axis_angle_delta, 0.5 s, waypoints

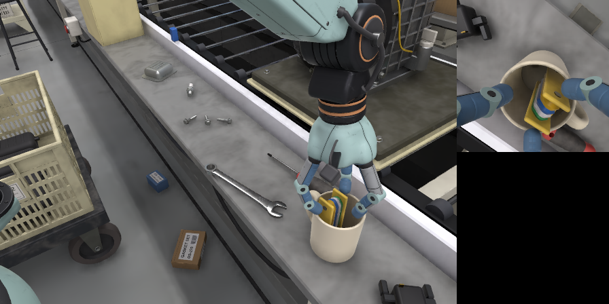R 425 342 112, 13 -11 -99, -77 62 -17, 52, tips 0 -29 146, 33 18 146, -30 17 146. Camera 369 -41 521, -23 73 -64, 97 24 -7

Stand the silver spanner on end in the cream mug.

position: 0.0 0.0 1.7; rotation: -0.58 -0.81 0.00 3.3; gripper: 5.0; thumb: 0.0 -0.3 0.1; index: -0.5 -0.2 0.1; middle: 0.2 0.0 0.1
